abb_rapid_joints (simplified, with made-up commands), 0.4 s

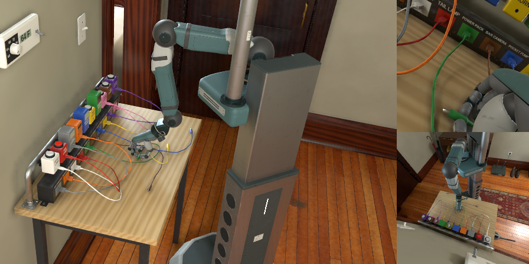R joints -57 79 116 -53 18, 277 361 -3, -14 15 -98, 74 67 0, 1, tips 17 34 106, 18 56 108, 7 43 70. Torso joints 857. Base. Camera -1180 1057 1216, 69 -46 -55, -49 -86 11
MoveAbsJ [-56.8,78.7,115.5,-53.3,18.3], v10, fine, tool0;
g_MoveTo 0.6;
Set_thumb [17.3,34.3,106.4];
Set_index [18.5,56.5,108.1];
Set_middle [6.6,43.4,70.3];
Set_torso [856.9];
Set_base [0.0,0.0,0.0];

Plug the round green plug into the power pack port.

MoveAbsJ [-55.6,80.3,115.4,-56.5,27.2], v40, fine, tool0;
g_MoveTo 0.0;
Set_thumb [17.4,35.6,106.0];
Set_index [18.5,54.8,107.2];
Set_middle [6.6,43.5,71.5];
